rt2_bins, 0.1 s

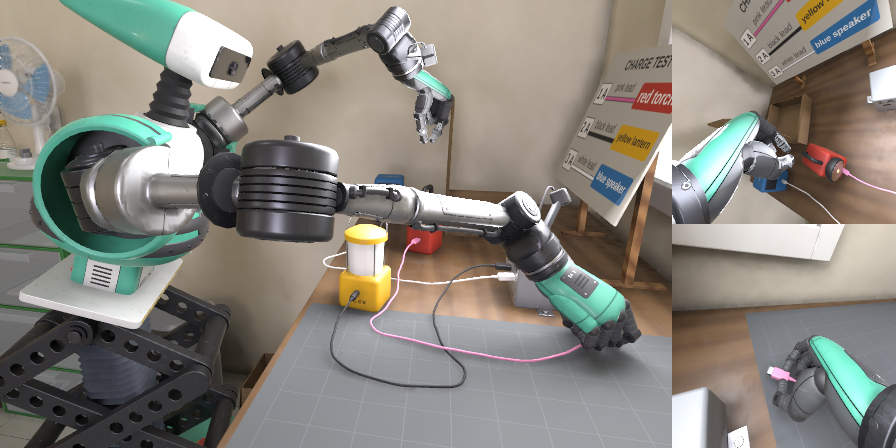R 763 -275 3, 32 25 -91, 58 -81 -2, 4, tips 18 33 106, 18 59 108, 7 45 63, -10 42 57, -22 42 51. L 601 84 252, -3 20 -98, -93 -36 -4, 0, tips 15 -38 124, 17 -57 125, 6 -43 74, -10 -40 66, -22 -39 59. Base. Camera 363 -823 351, 5 95 -29, 100 -6 -1

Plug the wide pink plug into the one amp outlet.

0 128 128 132 128 128 128 255 128 127 128 128 129 128 128 128 128 128 128 128 128 128 128 128 128 128 128 128 128 254 128 128 128 128 128 128 128 128 128 128 128 128 128 128 128 128 128 128
